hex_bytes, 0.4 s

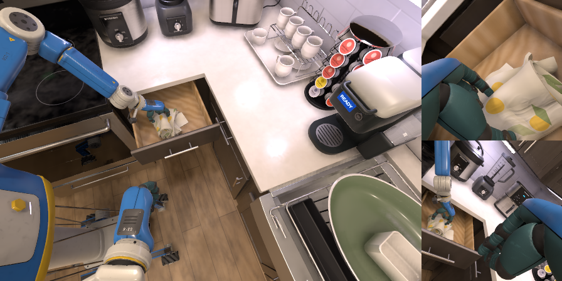R -136 440 72, 0 94 34, 0 -34 94, 0, tips 9 42 120, 21 46 124, 3 51 126. L -246 797 515, 0 100 -1, -90 0 -44, 40, tips 15 -9 124, 15 -85 126, 6 -44 74. Base. Camera 1609, 0 90 44, 100 0 0

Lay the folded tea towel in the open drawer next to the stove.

800800800800800800FFF800800800800800800800800800807809836800800800AD08027B580080184C800800800800800800800
